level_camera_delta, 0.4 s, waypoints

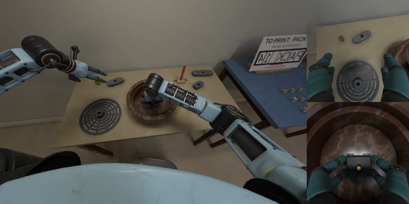R -8 506 355, -4 94 33, 99 0 13, 54, tips 19 -33 130, 19 37 131, -19 37 131, -19 -33 131. L -315 363 394, 3 87 48, 100 0 -5, 112, tips 19 66 131, 19 -66 131, -19 -66 131, -19 66 131. Base. Head 7 56. Camera 564, 0 83 56, 100 0 0

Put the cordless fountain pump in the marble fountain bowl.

R500500499499501500522t500488501i500509500m500509500r500488500 L501500500501501500500i500500500m500500500r500500500 B500501500 E500500
